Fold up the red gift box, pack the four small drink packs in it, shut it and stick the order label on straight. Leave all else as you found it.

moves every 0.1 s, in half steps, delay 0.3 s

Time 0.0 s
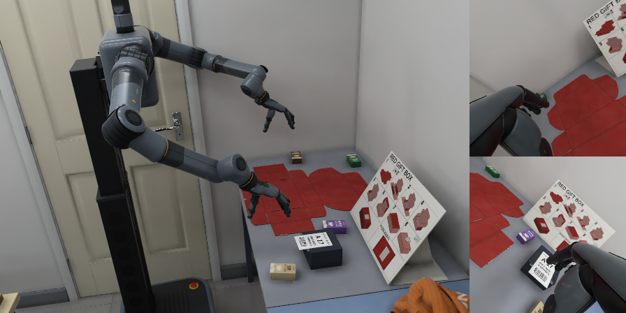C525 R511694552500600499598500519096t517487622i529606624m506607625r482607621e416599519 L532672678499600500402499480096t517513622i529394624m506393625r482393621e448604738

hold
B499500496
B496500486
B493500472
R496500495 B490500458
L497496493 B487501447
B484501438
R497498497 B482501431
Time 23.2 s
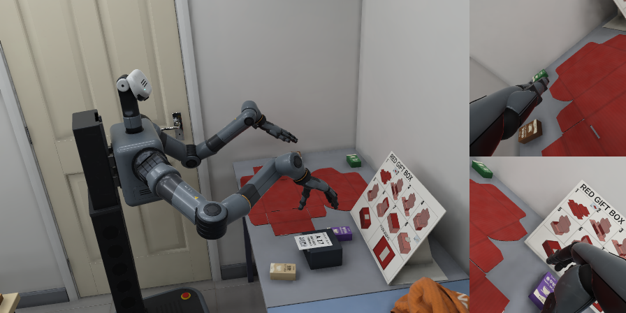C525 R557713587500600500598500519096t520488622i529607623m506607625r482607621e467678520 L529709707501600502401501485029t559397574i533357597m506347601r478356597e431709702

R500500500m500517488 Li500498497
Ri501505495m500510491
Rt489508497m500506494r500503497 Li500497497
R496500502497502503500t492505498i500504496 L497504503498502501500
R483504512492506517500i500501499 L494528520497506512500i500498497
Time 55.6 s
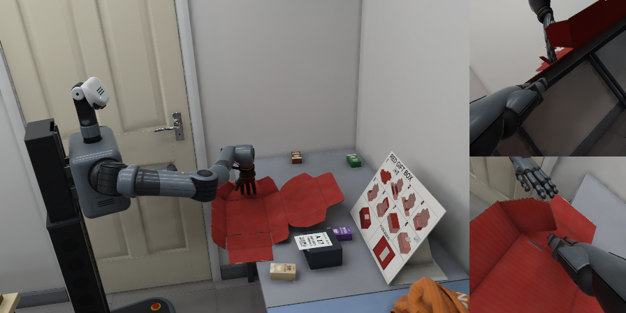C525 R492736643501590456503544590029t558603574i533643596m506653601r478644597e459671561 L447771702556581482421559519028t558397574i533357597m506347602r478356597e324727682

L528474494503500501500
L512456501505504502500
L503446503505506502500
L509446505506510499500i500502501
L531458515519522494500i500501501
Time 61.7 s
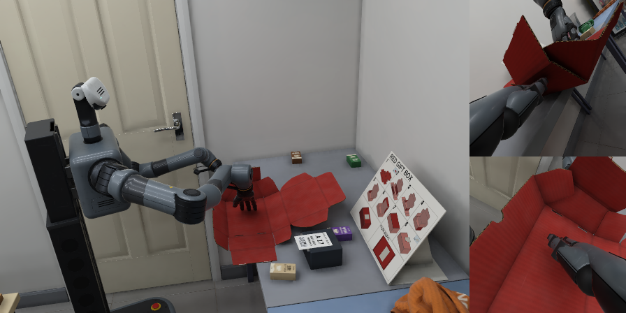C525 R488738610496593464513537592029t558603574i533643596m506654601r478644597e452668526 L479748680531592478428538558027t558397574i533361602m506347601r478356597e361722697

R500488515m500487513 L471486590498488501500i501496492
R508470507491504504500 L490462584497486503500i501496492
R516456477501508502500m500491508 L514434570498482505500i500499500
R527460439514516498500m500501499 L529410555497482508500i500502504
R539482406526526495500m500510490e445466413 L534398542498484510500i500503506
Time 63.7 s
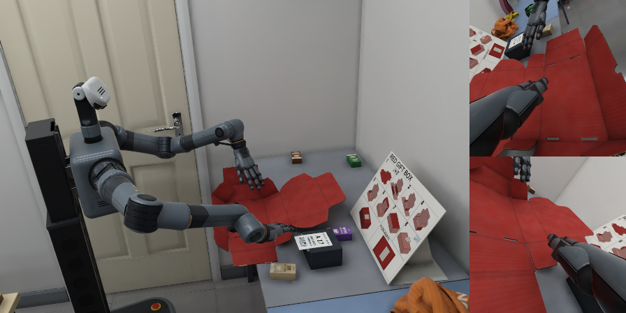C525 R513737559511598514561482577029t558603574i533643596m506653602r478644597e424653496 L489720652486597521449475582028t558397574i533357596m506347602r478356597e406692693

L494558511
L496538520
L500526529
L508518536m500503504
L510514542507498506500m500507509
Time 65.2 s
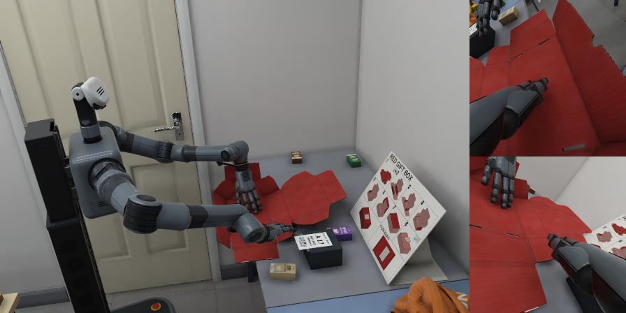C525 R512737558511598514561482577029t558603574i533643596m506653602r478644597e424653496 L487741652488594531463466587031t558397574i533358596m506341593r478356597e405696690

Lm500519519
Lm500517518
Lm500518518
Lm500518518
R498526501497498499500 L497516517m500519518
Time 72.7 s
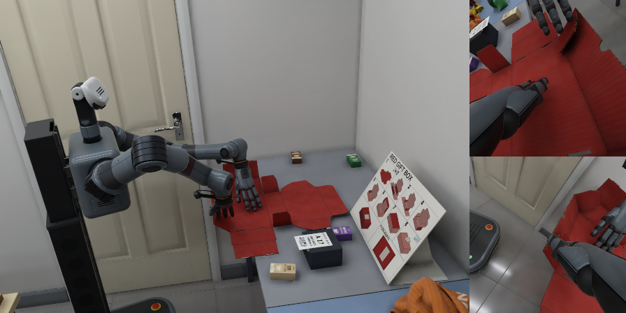C525 R468729585501594465495535594027t558603574i533640600m506653601r478644597e431620521 L487741655489595530462468587028t558397574i533358597m506347602r478356597e404696692

R510440434525528497500i500503496m500499501 L506434451511502504500m500497497
R494468443519522498500 L507450447510502502500m500493493
R489486452515518500500i500504495e434634412 L508462446508502503500m500491491e532456464
R486496449517516499500 L510464440509504505500m500494494e533438467
R480506437520520495500 L511462431509504505500e534430458
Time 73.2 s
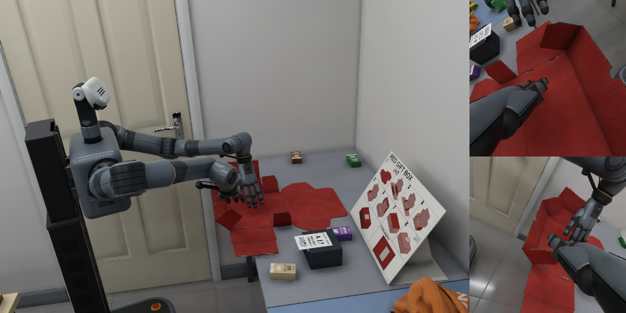C525 R475711575497599485519516597027t558603574i533640600m506653602r478644597e418628502 L490728645485592537465460585024t558397574i533358597m506355609r478356597e411689686

R474512419524526494500 L510458425510504502500
R468526409529532491500 L510452414510504502500
R460548402534536487500 L513450406511506504500
R457568405535538484500 L510484430508504503500e508444411
R455584415532538483500 L504536470e499478470
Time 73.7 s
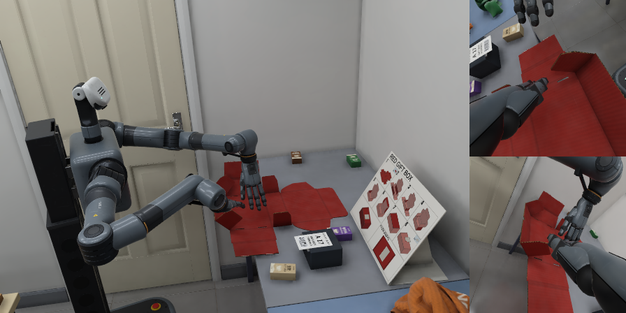C525 R471711558500600506539495592028t558603574i533641599m506653601r478644597e394666484 L493717627483587546469451582028t558397574i533358597m506347602r478356597e420674673

R457596438528536481500 L503566501499500498500e500504504
R461604458526536480500 L501574508e502512504
R466612478521536479500 L502574504e498510496
R472620497518534481500 L500572500e499512492
R483616525512530483500 L498562505e500508500
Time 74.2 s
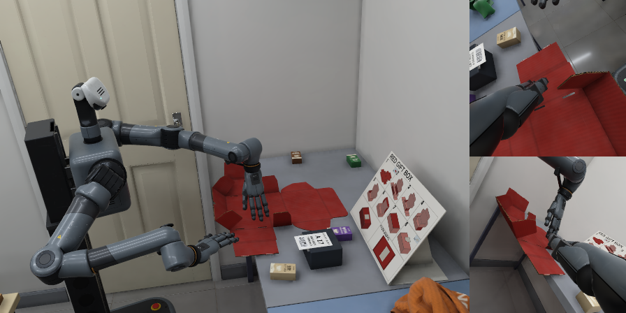C525 R461732536523592533563460566028t558603574i533641599m506653601r478644597e351690496 L495722616482584550472446580028t558397574i533358597m506347602r478356597e422664656

R493606553505526487500 L496550515e501506513
R503592575500524491500e490540566 L497532517m500499499e500504515
R513582586498520496500e502530543 L497528512
R515556563497512499500e505520522
R509522525 Lm500504505
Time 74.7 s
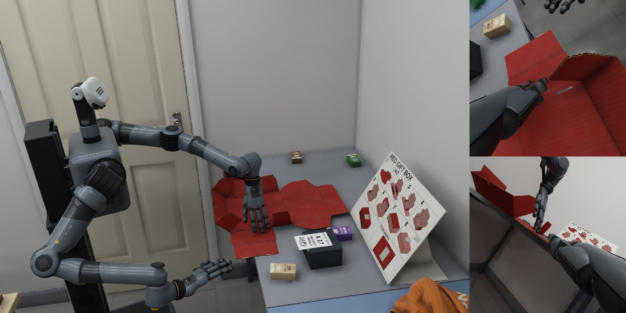C525 R456762542547581534571442540028t558603574i533641599m506653601r478644597e337706521 L494736617484586548471449581030t558397574i533358597m506344597r478356597e422666657

L498516501m500505506
R501502497 Lm500506507
Lm500506507
R504502500 Lm500509510
R520500500 Lm500510511
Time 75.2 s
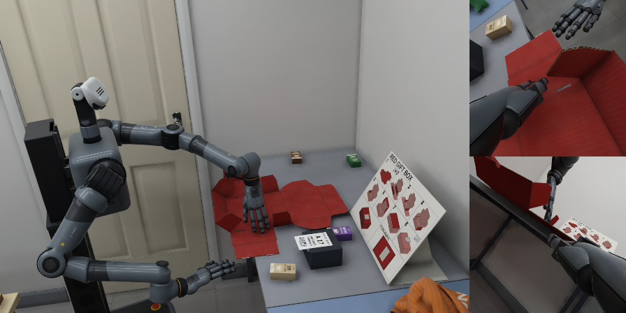C525 R458772553551581530573441535028t558603574i533641599m506653601r478644597e337711528 L494737618485588546471452583031t558397574i533358597m506342595r478356597e422666661

R542496501 Lm500510511
R555496501 Lm500511512
R556494503 Lm500512513
R542478501498498501500 Lm500512513
R519460498496496500500 Lm500512514
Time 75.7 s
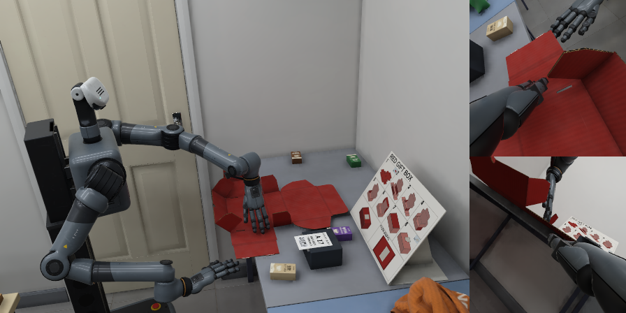C525 R463771553551581530573441535028t558603574i533641599m506653601r478644597e340712526 L495737617486588545471453583030t558397574i533358597m506344597r478356597e422666660

R507450497496494500500 Lm500513514
R505446498496494500500 Lm500512513
R526454495483490492500 Lm500511512
R552466489468484484500i500503496 Lm500511512
R573476497468484488500i500504495 Lm500512513
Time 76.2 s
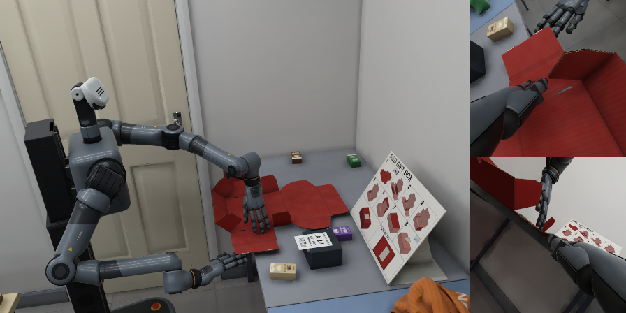C525 R470762553549582530572443540027t558603574i533641599m506653602r478644597e346713520 L495737617486588545471453583029t558397574i533358597m506345598r478356597e422666660

R581484509480490500500i501504494 Lm500513514
R581488518492494510500i501505492 Lm500513514
R581488523496496515500t496502500i501505493 Lm500513513
R562490531497496523500i500501499e583532518
R535490543501492532500t490504501 Lt499499500
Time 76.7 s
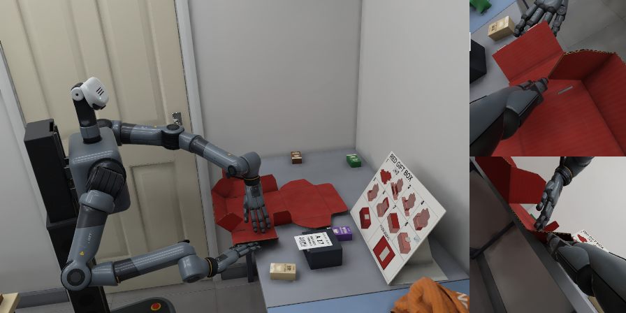C525 R485754552551584518563449559029t563601573i533640600m506653601r478644597e358717517 L495736618486588545469453583029t558397574i533358597m506347601r478356597e422666661

R516494550505492531500t487505502i500500499
R507500550506496524500
R494514511503506512500t493502500 Lt501500500m500508507
R487520457498516496500t496501500i500500499 Lt501500500m500508507
R465528432503520488500i500503496 L489508490t501500500m500507506
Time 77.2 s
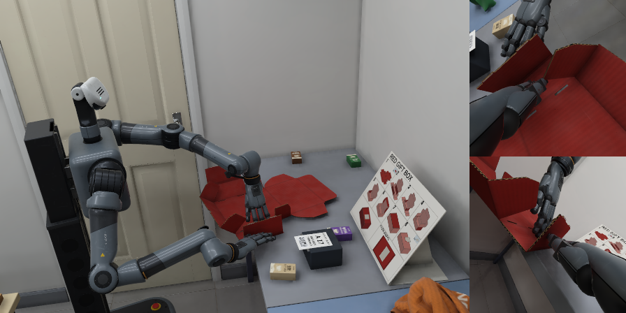C525 R495751563532592524566460564027t557604574i533641599m506653601r478644597e378722516 L496736618486589544467454582026t557396574i533358597m506350605r478356597e422666661

R437534438512518483500t501500500 L493488475t499500500m500507507
R414540466516516482500t502500500e386474519 L496458476t500500499m500505505e496470434
R402546501517514484500t504499500e389470531 L495426489t498499500e501450469
R402548536517512488500e404470539 L494406505t500499500m500494495
R409548561514512492500e422476546 L493406514m500492492
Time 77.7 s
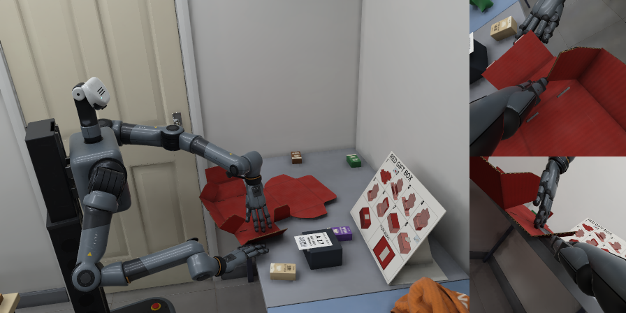C525 R485757552541588526571452552025t553605574i533639601m506653601r478644597e365720518 L496734615484587546470451582024t558397574i533358597m506355609r478356597e422666657

R423546577509512496500t501500500i500503496e439478539 L494440545498502501500t498499500
R433542585507510501500t501500500e457480526 L485490579492504501500t499500500
R455528564503506503500t501500500 L481530603490506502500t501500500
R483512530 L479552604491506500500t501501500
Rt501499500 L479562595490504498500t501500500
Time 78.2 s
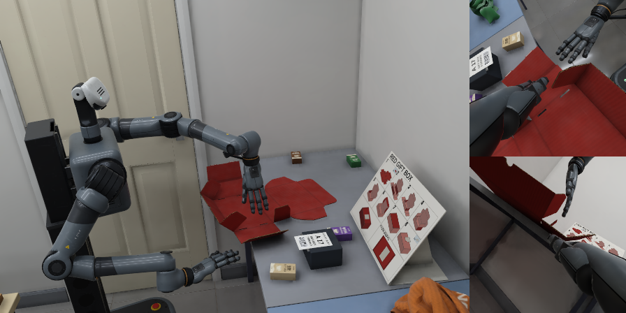C525 R461769565552580530571440537026t558603574i533639601m506653601r478644597e340713528 L494714620484586549473449581027t558397574i533358597m506348602r478356597e423653661

Rt499500500 L481566588489504496500t499500500
Rt498501500 L485566564494504496500
Rt498501500 L492568530t499500500
Rt498501500 L497562512
L497550512
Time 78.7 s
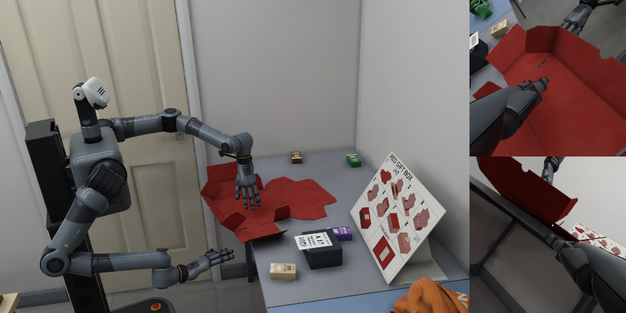C525 R457772571552580530572440535028t560602574i533640601m506653601r478644597e336712531 L489729646488590541476457587028t558397574i533358597m506347602r478356597e417659691

L497532512
hold
L499522503m500503504
hold
Lm500505506
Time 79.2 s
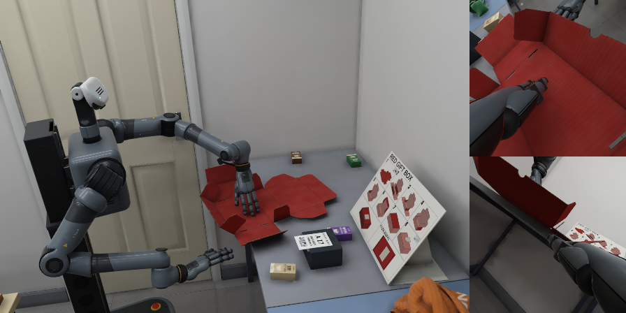C525 R456772571552580530572440535027t558603574i533640601m506653601r478644597e336712530 L488740650491592538475461589030t558397574i533358597m506343596r478356597e414666695

Lm500506507
R502502499 Lm500506508
R502502495 Lm500507509
Lm500507509
Lm500508510
Lm500509511
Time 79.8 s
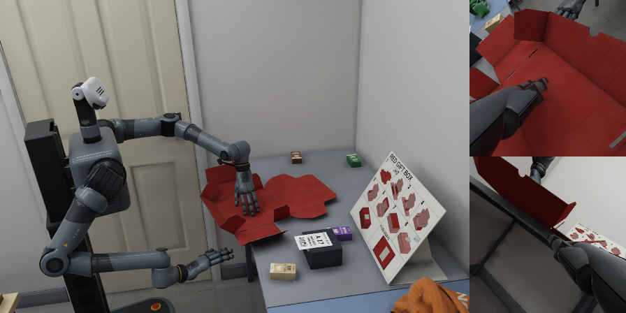C525 R456772571552580530572440535027t558603574i533640601m506653601r478644597e336712530 L488740650492593537475463589030t558397574i533358597m506343595r478356597e413666696

Lm500509511
R498502496 Lm500511512
R479500479500498500500e489478476 Lm500511512
R471492465498492501500e486468465 Lm500511512
R501466473495474504500e524468421 L497518503m500512513
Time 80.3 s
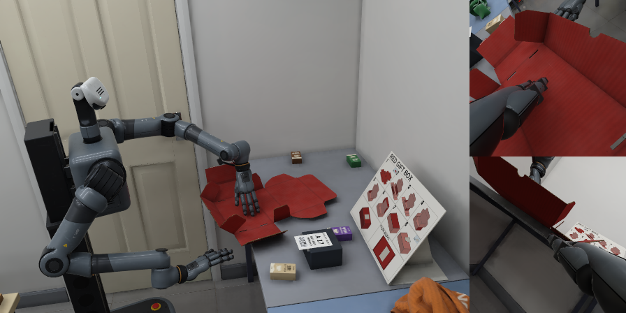C525 R456772571552580530572440535027t558603574i533640601m506653601r478644597e336711530 L488740649492593536475463590030t558397574i533358597m506344598r478356597e413666696

R541440488491458509500e572476386 Lm500512513
R567426498482450515500e605482387 Lm500513513
R577420500476450520500 Lm500512513
R582416502469456523500 Lm500512512
R583418504461462526500 Lm500512512
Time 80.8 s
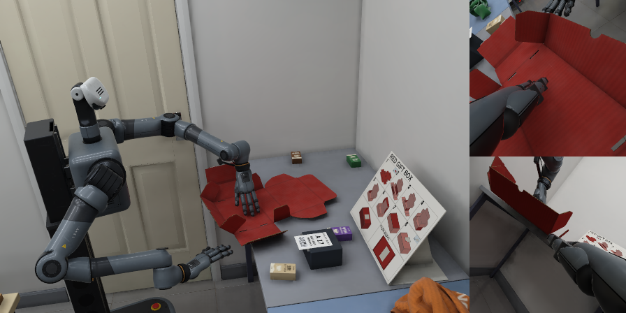C525 R457762565541584536564445554027t558603574i533640601m506653601r478644597e342704513 L488740649492593536475463590029t558397574i533358597m506346600r478356597e413666696

R586424505456470529500 Lm500512512
R584428506454476530500 Lm500513513
R579434506452480526500
R575438506453482523500
R574440504454484521500e641466546 Lm500513513
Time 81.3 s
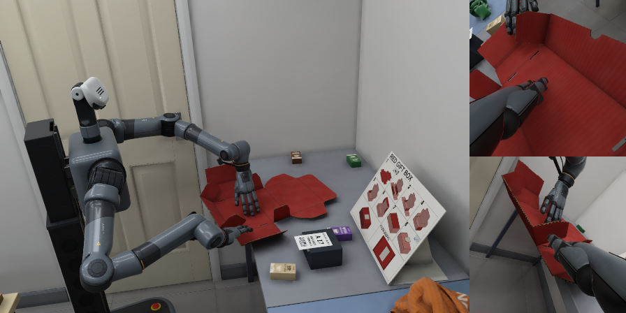C525 R478741566509599513546485587027t558603574i533640601m506653601r478644597e384698494 L488739649492593536475463590028t558397574i533358597m506346600r478356597e413666697

R573442506455484518500e628482565
R570452508459482516500 Lm500514513
R564464506462482513500
R542502505476488506500
R517546503492496501500
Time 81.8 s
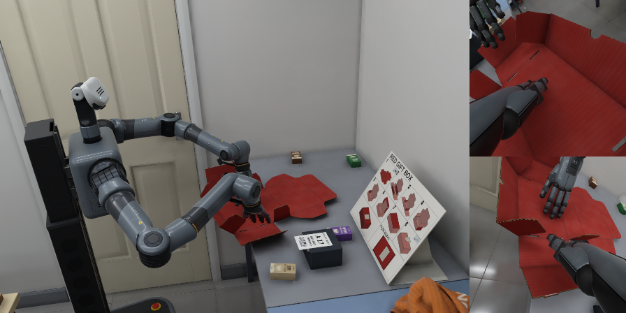C525 R497724566490595469530533590027t558603574i533640601m506653601r478644597e426686502 L488740649492593536475464590028t558397574i533358597m506346601r478356597e413666697

R504570500 Lm500514514
R501570497
R499562494 L497510503
R498550486 L498498501m500514514
R485534482 L500496500m500514513
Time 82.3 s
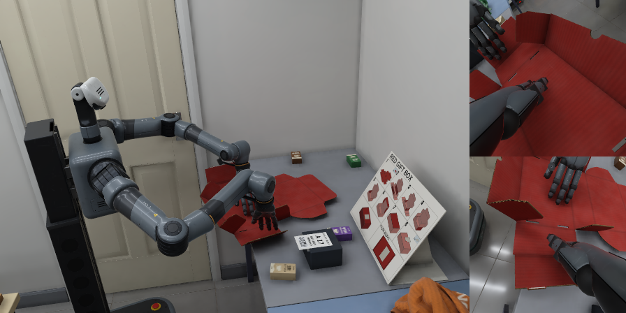C525 R504731566488588455522547586027t558603574i533640601m506653601r478644597e438685513 L488740649492593536475464590028t558397574i533358597m506347601r478356597e413666697

R473528484
R466522487m500496505 Lm500508506
R460518490i500503496m500493509 L501508506m500506505
R457516489i500503496m500492511
R457516487i500503495m500491512r500497504 Lm500505505
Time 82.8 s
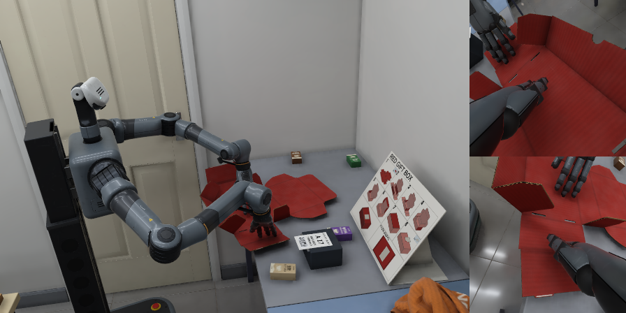C525 R501738563491591459524542587030t558603574i533640600m506659593r478647594e433688509 L488737648491592538476461589025t558397574i533358597m506353608r478356597e414665695

R458516486i500503495m500490513r500497504 L502508504506498504500
R461516487i500503495m500491512r500496505 Lm500504504
R471516489i500503495m500490513r501496505
Ri500502495m500489514r501496505 Lm500504504
Ri500501498m500487515r501495505 Lm500503503
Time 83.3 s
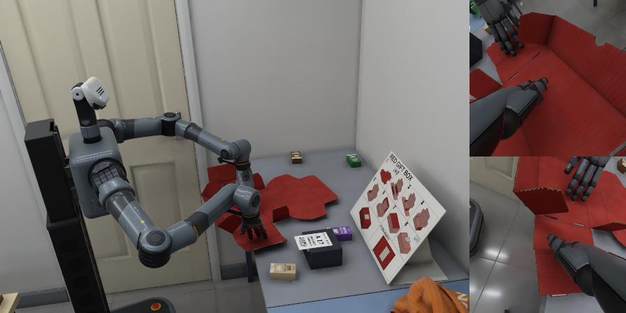C525 R492738561491591459525542587031t558603574i533641599m506659593r478646595e426686503 L488738648490592538476460589026t558397574i533358597m506352607r478356597e414665695

Ri500500499m500486516r501496505
R490516493m500485517r501496505 Lm500502502
R479518492i500500501 Lm500502502
R466518493m500484516r500497503 Lm500501501
R458518495m500483517 Lm500500501
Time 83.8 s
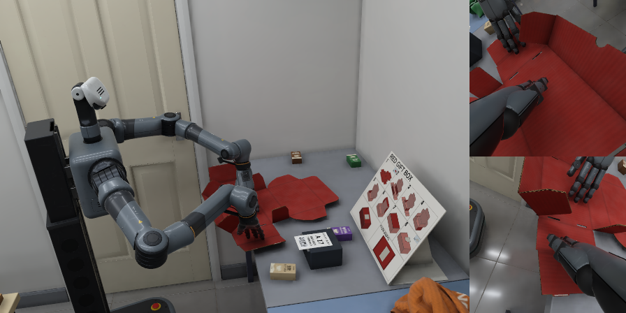C525 R490738561491591459525542588031t558603574i533643596m506658595r478645597e424686501 L488738649490592538476460589026t558397574i533358597m506351606r478356597e414665695

R457518497m500482517r500497503 Lm500500499
R467520495m500484515r500498502 Lm500501500
Ri500500499r500499501 Lm500499498
Rm500486514 Lm500498497
R490520493i500500499r500501499 Lm500497496
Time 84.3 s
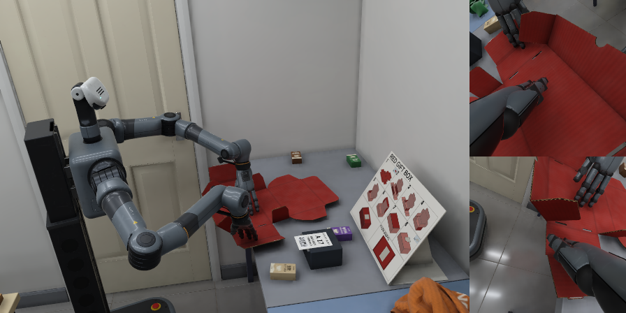C525 R483738561492591460526541588029t558603574i533643597m506654600r478642600e420684498 L487738649490592539476460588026t558397574i533358597m506350606r478356597e414665695

Lm500497495
R480520496m500485515r500502498 Lm500497495
R469520499i500500501m500483516r500502497 Lm500497495
R461520502m500483516 Lm500498495
R461522502 Lm500498495
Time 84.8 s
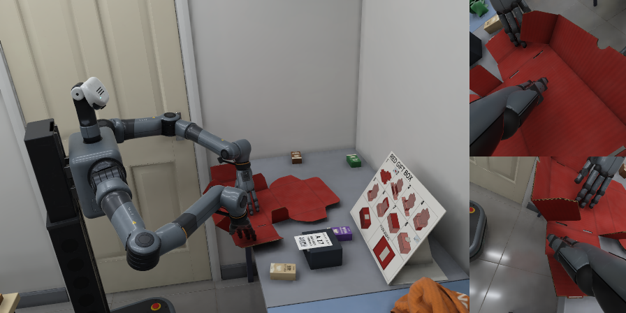C525 R482738561492591460526541588028t558603574i533643596m506653600r478642600e419684497 L488738649490592539476460588027t558397574i533358597m506350605r478356597e414665695

R470522501m500486514r500501499 Lm500499496
Rm500487512 Lm500499497
Lm500501500
Rm500491508 Lm500501501
R495516494m500491508 Lm500501502
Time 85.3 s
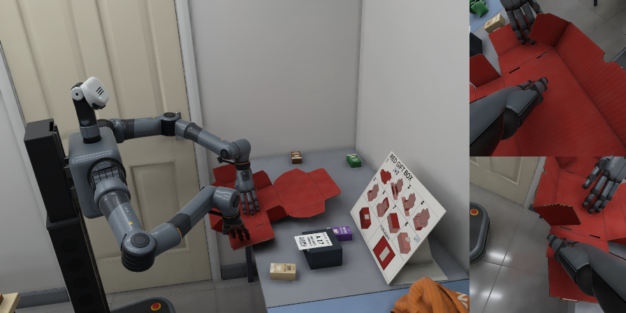C525 R476738563492591460525541588026t558603574i533643597m506649606r478644597e417683495 L487737649490592538476460588028t558397574i533358597m506346598r478356597e414665695

R497508497 L502514499m500501503
R496498502m500491507 L501522502
R498490505m500492507 L502526504m500502503
R498484505m500494505 L500524504m500503504
R500466504m500494505 L498522505m500504505
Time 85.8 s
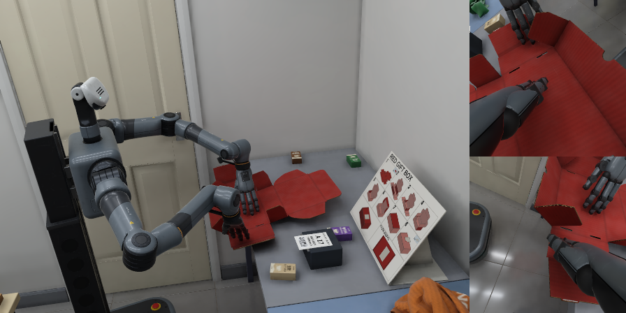C525 R476737563491591459524542587026t558603574i533643597m506649606r478644597e417683496 L487738649490592538475461589029t558397574i533358597m506346598r478356597e414665695

R503444503 L499520503m500504507
R499446498505502502500m500507493 L507518501m500505508
R492466493518504501500m500511490 L516516502m500507510
R479504488530508499500m500510490e430520472 L520514500m500506508
R468536484543514498500m500505495e395558477 L521514502m500507509
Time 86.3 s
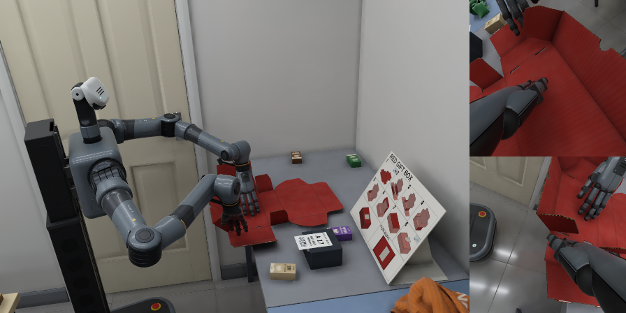C525 R475728564489589456522546586022t558603574i533643597m506641612r478644597e421680497 L488740650491593537475462589030t558397574i533358597m506343596r478356597e413667696

R461556482550518493500e364574487 L515516504m500508510
R455566483551522488500e342574501 Lm500509511
R450572487550526484500 Lm500510512
R451576494547530479500 Lm500511512
R456580500543534474500 L502516505m500512513
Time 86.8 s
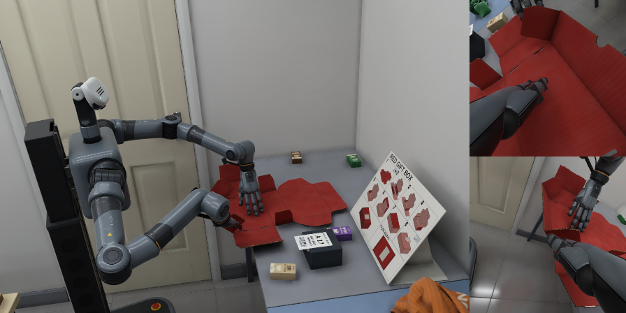C525 R467733562490599493534510593028t558603574i533643597m506653602r478644597e399689491 L492740650491593536476463590031t558397574i533358597m506342595r478356597e415668692

R463582506538538472500 Lm500512513
R474582516533542472500 L501516508m500512513
R487582525527546472500 Lm500512513
R505580535521548473500 Lm500513514
R525576546514550474500 L500516511
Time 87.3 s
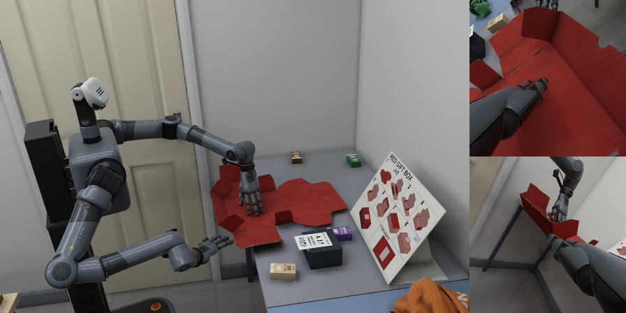C525 R455753562517593534557463573028t558603574i533643597m506653602r478644597e354703503 L492740649491593536476463590030t558397574i533358597m506343596r478356597e416668691

R527558540508542483500e487534574 Lm500514515
R515528518501520493500e498512529 L501516508
R503506503499504498500 Lm500515516
R502502499 L500516509m500516516
R503502501 Lm500516517
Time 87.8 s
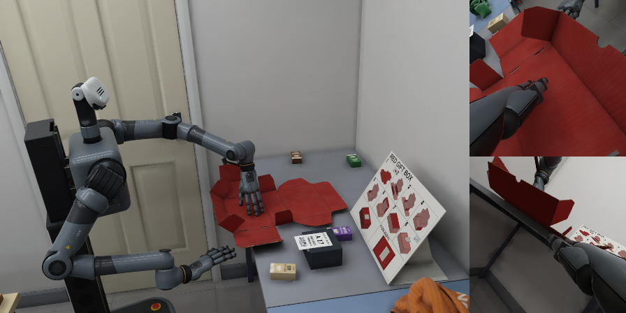C525 R459771571549580534570440540028t558603574i533643597m506653602r478644597e339713528 L492740649491593536476463590030t558397574i533358597m506344596r478356597e416668691

Lm500517517
Lm500517517
R505500502 Lm500519519
Lm500520519
R503500503 Lm500520519
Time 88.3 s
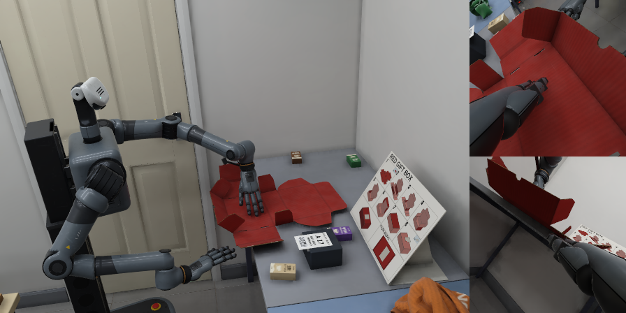C525 R459771571550580533570440539028t558603574i533643597m506653602r478644597e339713529 L492740649491593536476463590029t558397574i533358597m506345598r478356597e416667691

hold
hold
R528498503 L499522513m500520518
R554494504500498500500 L499524513
R563492504500496500500
R559486504500496500500e545526497 L500524515m500521518
